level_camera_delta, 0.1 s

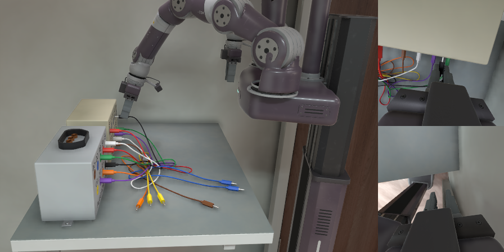R 178 291 1384, -4 100 -1, -12 1 99, 25. L -222 399 1195, -31 95 -2, -10 -1 100, 12. Base. Camera 524, 1 34 94, 100 -4 0

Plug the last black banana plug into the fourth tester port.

R499500500500500500500 L494501500500500500488 B500500500
